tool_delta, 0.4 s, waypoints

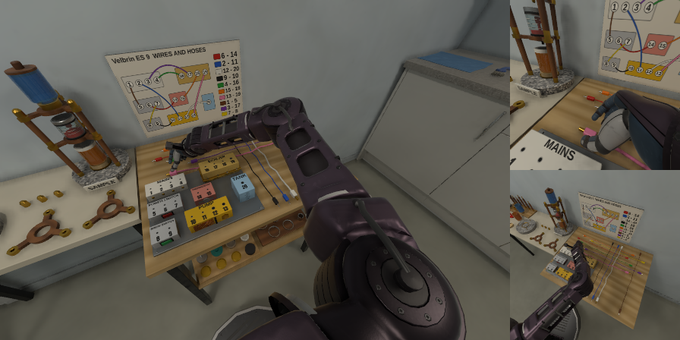R -296 471 467, -51 82 -26, -46 0 89, 17, tips 13 18 104, 13 60 105, 5 36 62, -8 34 56, -18 33 50. Base. Head -39 47. Camera 531, 0 73 68, 100 0 0

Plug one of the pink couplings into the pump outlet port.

R473515538493504510500t500499500i500500500m499500500r500500500l500500500
